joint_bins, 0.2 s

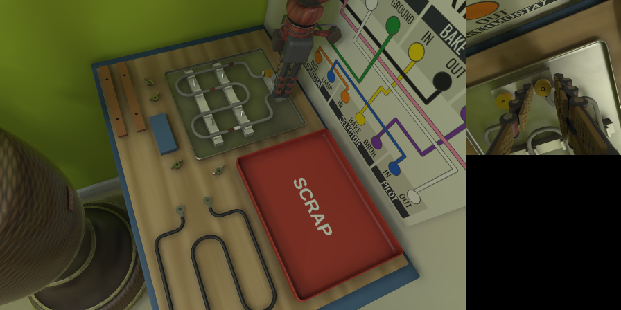R joints -9 45 21 58 0 56 -157, 776 121 68, 0 0 -100, -23 -97 0, 30. Torso joints 261. Camera 473 -305 651, 19 41 -89, 95 -30 7

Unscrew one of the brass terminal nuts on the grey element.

128 127 127 128 128 131 167 59 128
